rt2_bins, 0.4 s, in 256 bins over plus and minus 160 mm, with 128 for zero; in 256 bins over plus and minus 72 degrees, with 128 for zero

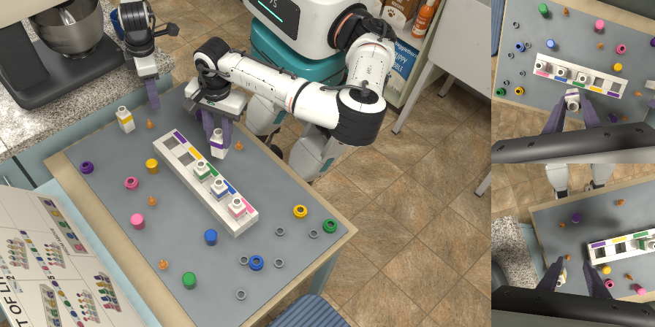R 456 -101 148, 0 0 -100, 29 96 0, 50. L 403 147 182, 0 0 -100, 51 -86 0, 33. Base. Camera 729 717 1019, -33 -46 -82, -82 57 1

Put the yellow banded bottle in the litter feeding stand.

0 160 104 120 128 128 151 144 128 128 128 128 128 128 202 128 128 128
